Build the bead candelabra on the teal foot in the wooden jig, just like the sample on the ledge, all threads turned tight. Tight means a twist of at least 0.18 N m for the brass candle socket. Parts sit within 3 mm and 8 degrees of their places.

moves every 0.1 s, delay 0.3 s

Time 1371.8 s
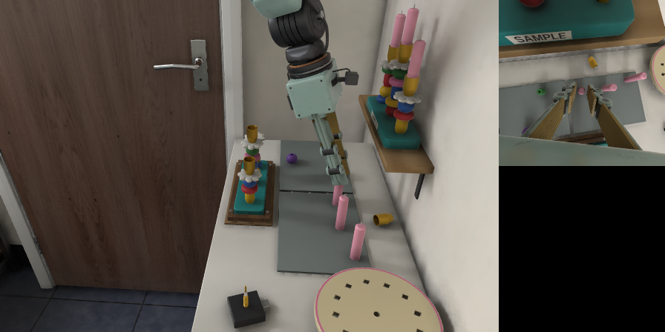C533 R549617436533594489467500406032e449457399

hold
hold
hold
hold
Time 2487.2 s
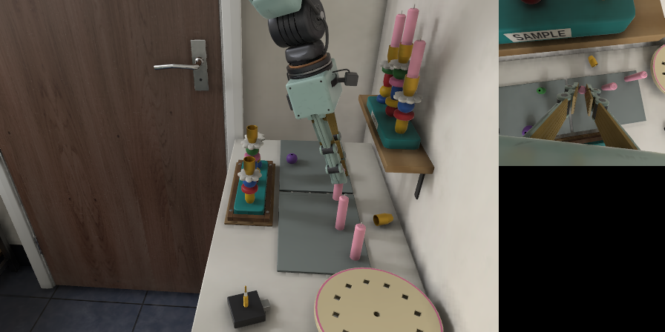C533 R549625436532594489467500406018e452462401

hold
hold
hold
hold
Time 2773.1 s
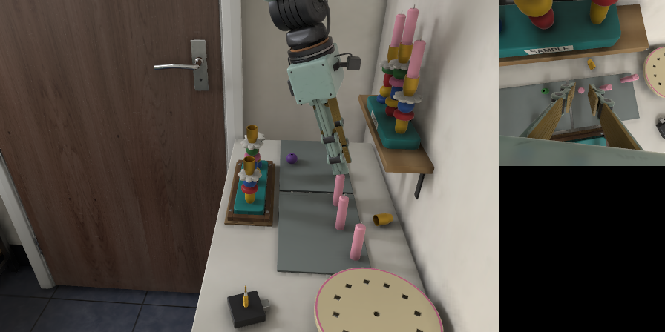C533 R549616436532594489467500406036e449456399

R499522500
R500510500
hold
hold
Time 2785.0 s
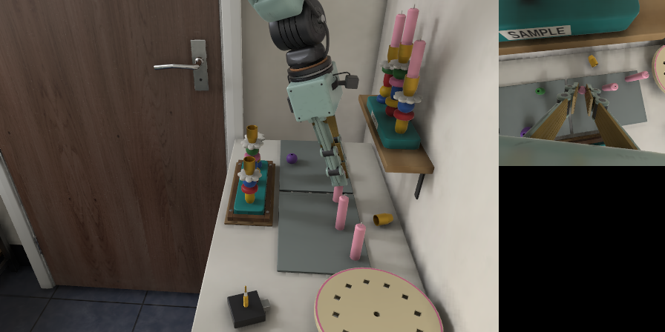C533 R550626436532594488467500406018e452463401

hold
hold
R500500500500500500511
R500500500
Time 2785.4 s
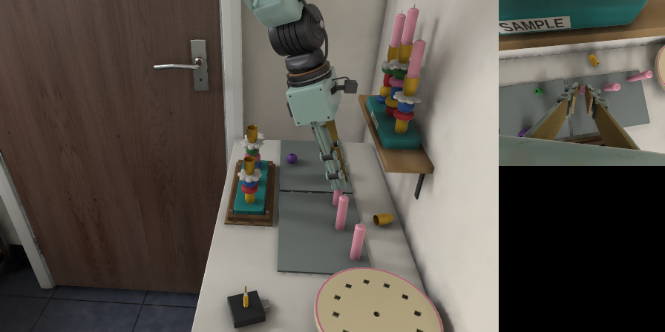C533 R550628436532594489467500406018e453464401

hold
hold
hold
hold
hold
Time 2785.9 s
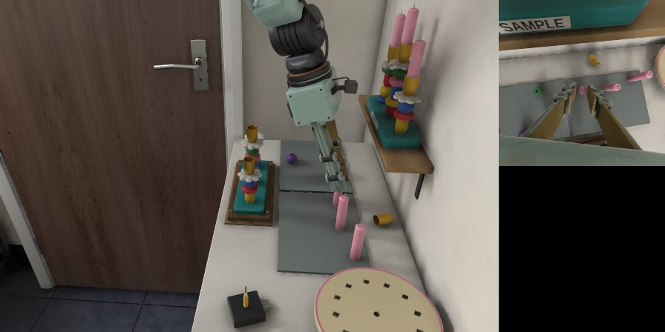C533 R550628436532594489467500406030e453464401

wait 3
R500483500
R500468500500500500506
R499466500
R500480500
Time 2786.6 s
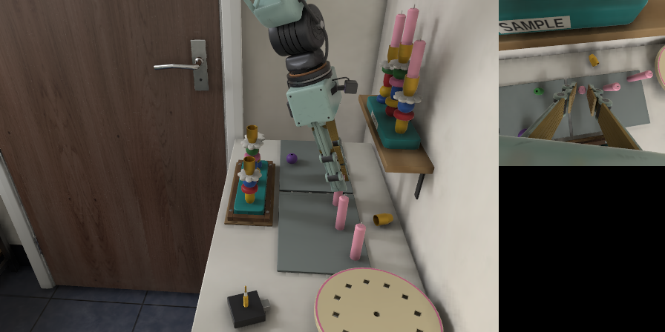C533 R550626436532594488467500406030e452462401

R500493500
R500497500
hold
hold
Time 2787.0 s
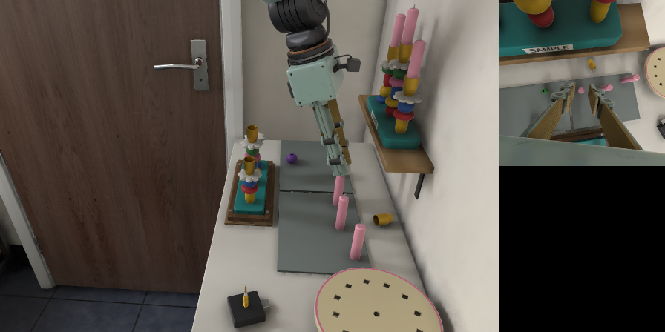C533 R549616436532594489467500406036e449456399

hold
hold
R500515500
R500530500
R501533500
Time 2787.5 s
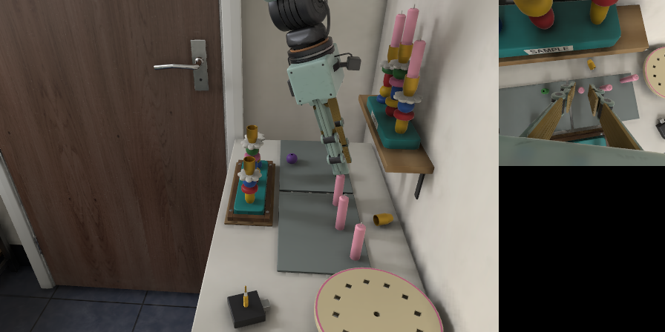C533 R550616436532594489467500406036e449456399

R500523500
R500510500
hold
hold
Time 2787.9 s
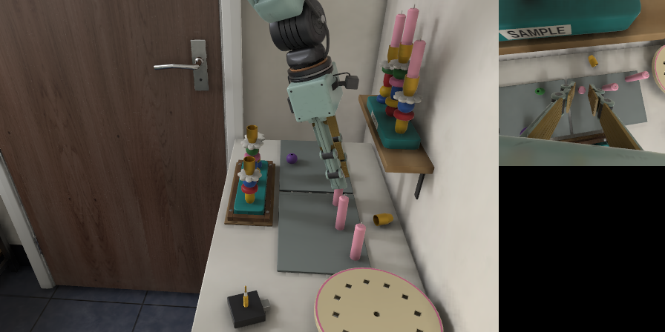C533 R550627436532594488467500406036e453464401

R500499500501500500478
hold
hold
hold
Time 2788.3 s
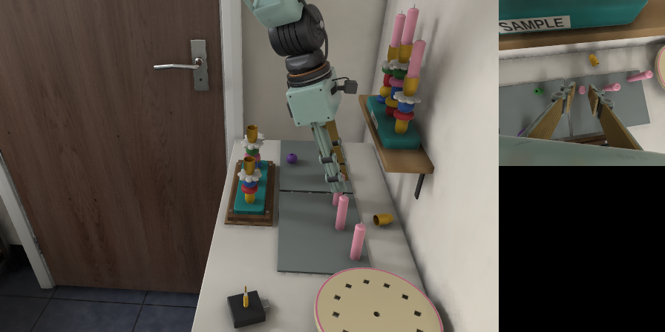C533 R550628436532594489467500406036e453464401

hold
hold
R500500500500500500493
R500500500500500500504
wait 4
R500491500
R500484500
R499490500
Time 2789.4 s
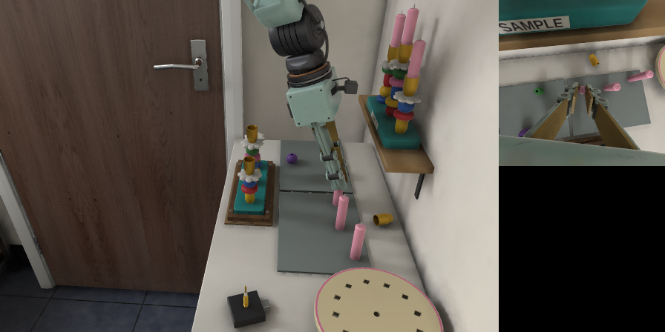C533 R550628436532594489467501406018e453464401

R500504500
R500512500
R500510500
R500506500
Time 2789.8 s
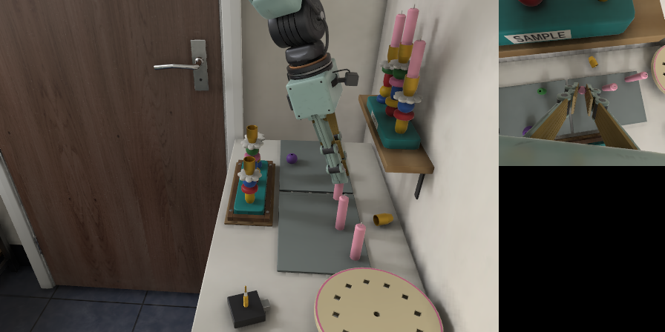C533 R550625436532594489467501406018e452462400

hold
hold
hold
R500500500500500500511
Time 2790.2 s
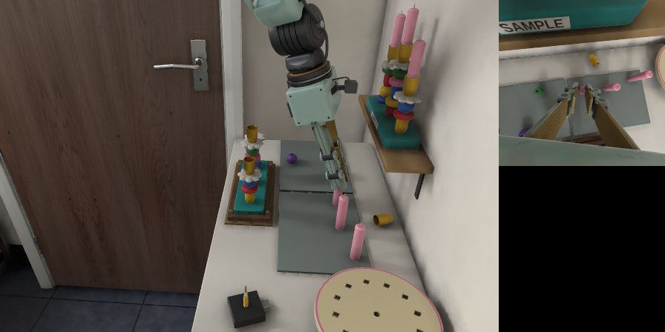C533 R550628436532594489467500406018e453464401

hold
hold
hold
hold
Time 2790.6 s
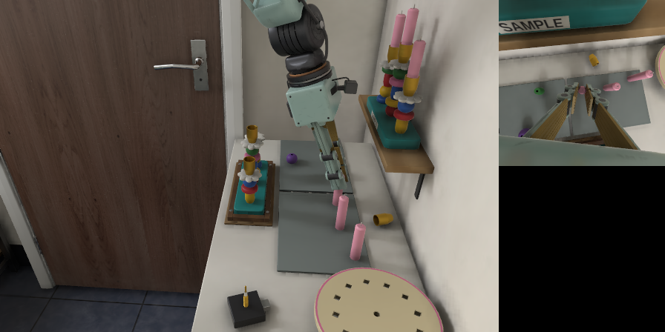C533 R550628436532594489467501406026e453464401

hold
R500484500
R500468500500500500506
R499467500
R500480500
